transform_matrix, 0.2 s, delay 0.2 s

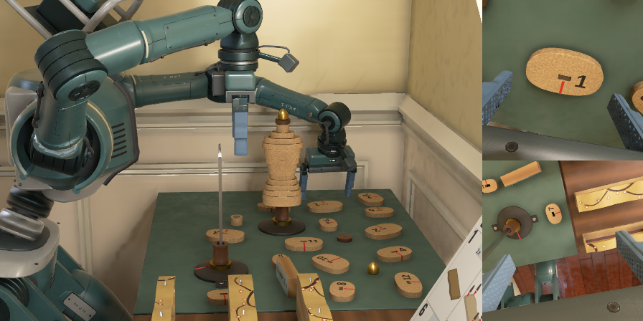R 369 -308 317, 0 0 -100, 0 -100 0, 110. L 598 226 41, -4 26 -97, -99 -15 0, 104. Base. Camera 324 -1604 644, 4 96 -27, 100 -4 0
right matrix: 1.000 0.000 0.000 0.369 0.000 -1.000 0.001 -0.308 0.000 -0.001 -1.000 0.317; gripper: 0.110
left matrix: 0.146 -0.988 -0.043 0.598 -0.955 -0.153 0.255 0.226 -0.259 0.004 -0.966 0.041; gripper: 0.104
base: 0.000 0.000 0.000

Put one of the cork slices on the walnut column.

right matrix: 1.000 0.000 -0.001 0.369 0.000 -1.000 0.001 -0.308 -0.001 -0.001 -1.000 0.317
left matrix: 0.146 -0.988 -0.043 0.598 -0.955 -0.153 0.255 0.226 -0.259 0.004 -0.966 0.037
